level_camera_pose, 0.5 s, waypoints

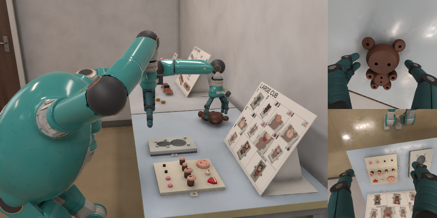R -53 357 995, 0 100 0, -5 0 100, 126, tips 0 -75 146, 12 74 147, -12 74 147. L 247 541 1506, 0 100 2, -80 1 -59, 102, tips 0 60 146, 12 -59 147, -12 -59 147. Base. Camera 596, -1 32 95, 100 2 0
R487589499500600500495500600126t500500500i500500500m500500500 L562635627500600502420501441102t500500500i500500500m500500500 B500500500

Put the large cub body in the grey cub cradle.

L562640627500600502420501441102t500501500
